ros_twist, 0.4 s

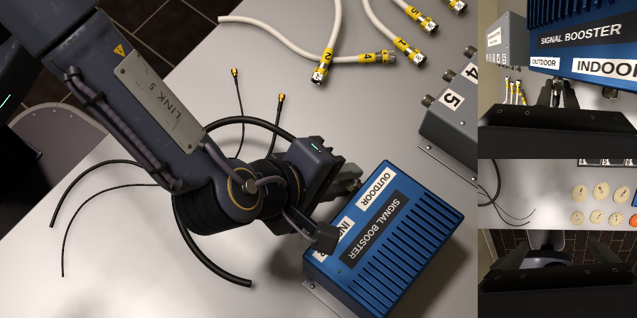R 375 -178 303, 0 0 -100, 0 -100 0, 110. L 651 225 44, 33 63 -70, -7 -72 -69, 19. Camera 753 -34 780, -29 26 -92, 81 58 -9

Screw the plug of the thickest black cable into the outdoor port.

right_twist: {linear: {x: 0.000, y: 0.000, z: 0.000}, angular: {x: 0.00, y: 0.00, z: 0.00}}
right_gripper: {position: 0.110}
left_twist: {linear: {x: -0.001, y: -0.001, z: -0.001}, angular: {x: 0.29, y: -0.03, z: 0.00}}
left_gripper: {position: 0.000}
